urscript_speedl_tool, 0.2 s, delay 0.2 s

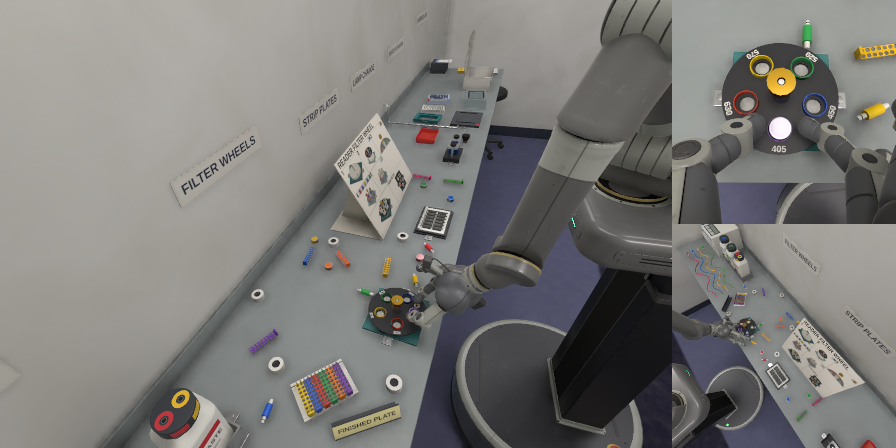R 138 684 511, -55 79 27, 44 0 90, 32, tips 0 -31 175, 30 109 169, 0 24 178, -30 109 169. Camera 744, -6 62 78, 100 9 0

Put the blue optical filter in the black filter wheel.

speedl(in_tool([0.078, 0.207, 0.018, -0.05, 0.00, 0.05]), a=5)
rq_move(197)
set_thumb([0.000, -0.005, 0.005])
set_index([0.000, 0.007, -0.009])
set_middle([0.000, 0.005, 0.000])
set_ring([0.000, 0.011, -0.010])
